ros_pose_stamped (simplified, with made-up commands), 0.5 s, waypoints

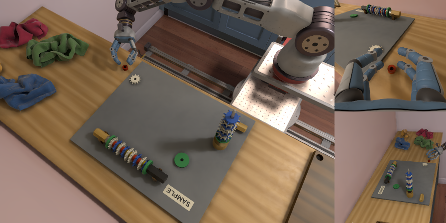R 634 -630 58, 77 47 -42, 52 -85 0, 33, tips 18 -24 147, 18 24 146, -18 25 147, -18 -24 147. Base. Camera 1074 -55 853, -37 -30 -88, -57 82 -4
pose: {position: {x: 0.6338, y: -0.6299, z: 0.0576}, orientation: {x: -0.811, y: -0.230, z: -0.518, w: 0.144}}
gripper: {position: 0.0329}
thumb: {thumb_x: 0.0184, thumb_y: -0.0244, thumb_z: 0.1466}
index: {index_x: 0.0184, index_y: 0.0244, index_z: 0.1464}
middle: {middle_x: -0.0184, middle_y: 0.0246, middle_z: 0.1466}
ring: {ring_x: -0.0184, ring_y: -0.0243, ring_z: 0.1467}
base: {forward: 0.0000, left: 0.0000, turn_left: 0.000}

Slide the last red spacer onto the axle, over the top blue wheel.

pose: {position: {x: 0.6361, y: -0.6334, z: 0.0264}, orientation: {x: -0.819, y: -0.229, z: -0.507, w: 0.140}}
gripper: {position: 0.0331}
thumb: {thumb_x: 0.0184, thumb_y: -0.0244, thumb_z: 0.1470}
index: {index_x: 0.0184, index_y: 0.0241, index_z: 0.1466}
middle: {middle_x: -0.0184, middle_y: 0.0249, middle_z: 0.1467}
ring: {ring_x: -0.0184, ring_y: -0.0246, ring_z: 0.1468}
